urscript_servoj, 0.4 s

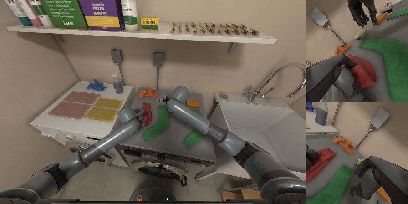R joints 31 36 -43 108 19 -79 54, 599 -108 958, 0 1 -100, 100 2 0, 37, tips 16 20 123, 26 74 125, 6 74 125, -15 74 121. L joints 17 34 -45 109 13 -61 38, 546 78 872, 6 -2 -100, -93 35 -6, 91, tips 17 8 123, 28 -97 126, 6 -103 124, -18 -102 121. Torso joints 721. Base. Head 0 46. Camera 131 0 1477, 70 0 -72, 0 -100 0
servoj([0.5467, 0.6282, -0.7442, 1.8856, 0.3375, -1.3831, 0.9439]) # right
rq_move(155) # right
set_thumb([0.016, 0.020, 0.123]) # right
set_index([0.026, 0.074, 0.125]) # right
set_middle([0.006, 0.074, 0.125]) # right
set_ring([-0.015, 0.074, 0.121]) # right
servoj([0.3042, 0.5965, -0.7926, 1.9075, 0.2222, -1.0661, 0.6599]) # left
rq_move(13) # left
set_thumb([0.017, 0.008, 0.123]) # left
set_index([0.028, -0.097, 0.126]) # left
set_middle([0.006, -0.103, 0.124]) # left
set_ring([-0.018, -0.102, 0.121]) # left
set_torso([0.721])
set_base([0.000, 0.000, 0.0000])
set_head([0.0011, 0.7985])

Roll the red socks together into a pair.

set_thumb([0.016, 0.020, 0.124]) # right
set_index([0.026, 0.073, 0.124]) # right
set_middle([0.006, 0.073, 0.125]) # right
servoj([0.2707, 0.6119, -0.7881, 1.9391, 0.2045, -1.0534, 0.6662]) # left
rq_move(31) # left
set_thumb([0.016, 0.003, 0.124]) # left
set_index([0.028, -0.098, 0.125]) # left
set_middle([0.006, -0.101, 0.125]) # left
set_ring([-0.017, -0.096, 0.121]) # left
set_base([0.000, 0.000, -0.0001])
